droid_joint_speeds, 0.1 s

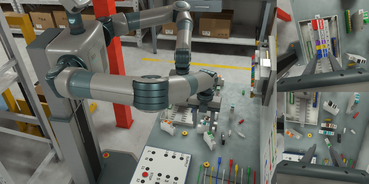R joints 106 24 -119 97 -77 66 -17, 618 -115 111, -1 1 -100, 99 -10 -1, 58. L joints 93 34 -108 120 -96 75 171, 502 130 64, 0 0 -100, 100 -9 0, 46. Torso joints 771. Base. Camera 624 -988 977, -25 76 -61, 97 24 -9

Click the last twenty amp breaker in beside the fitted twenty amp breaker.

[-0.12, -0.30, 0.06, -0.29, 0.03, 0.01, 0.04, 0.55, 0.00, 0.00, 0.00, 0.00, 0.00, 0.00, 0.00, 0.55, 0.000, 0.000, 0.000, 0.00]
